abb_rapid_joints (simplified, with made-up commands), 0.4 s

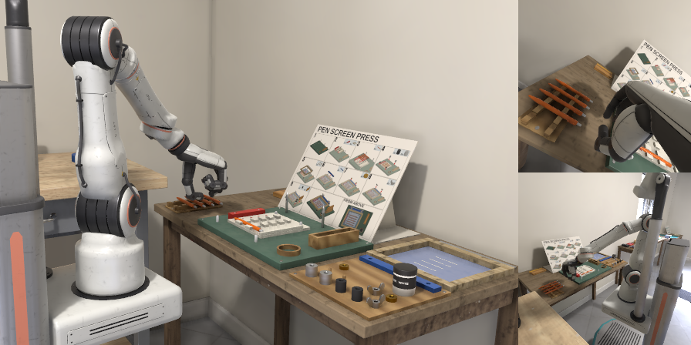R joints -39 -15 139 -68 40 80, 471 207 49, 14 4 -99, 98 -14 13, 6, tips 24 47 155, 25 87 157, 9 62 106, -14 57 94, -30 56 84. Torso joints 351. Base. Camera -464 -1100 455, 64 74 -20, 76 -65 3
MoveAbsJ [-38.8,-14.6,138.6,-68.1,40.2,80.4], v10, fine, tool0;
g_MoveTo 6.4;
Set_thumb [24.2,46.7,154.8];
Set_index [25.2,87.0,156.9];
Set_middle [8.9,61.9,105.5];
Set_ring [-13.9,56.9,94.1];
Set_little [-30.2,55.5,84.5];
Set_torso [351.4];
Set_base [0.0,0.0,0.0];

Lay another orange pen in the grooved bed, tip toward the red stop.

MoveAbsJ [-54.6,-0.3,129.5,-85.1,55.8,96.5], v300, fine, tool0;
g_MoveTo 6.7;
Set_thumb [24.3,47.2,155.2];
Set_index [24.6,86.0,156.5];
Set_middle [8.8,62.0,105.7];
Set_ring [-14.0,56.9,94.1];
Set_little [-30.5,55.5,84.7];
